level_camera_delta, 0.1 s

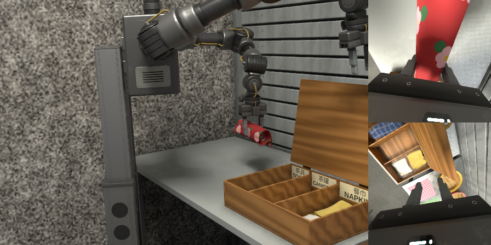R 540 140 1324, 13 99 4, 94 -14 30, 40. L 270 432 1777, -1 100 0, 98 0 22, 57. Base. Camera 639, -1 21 98, 100 6 0

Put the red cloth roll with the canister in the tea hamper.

R500500500 L500500500500500500495 B500500494
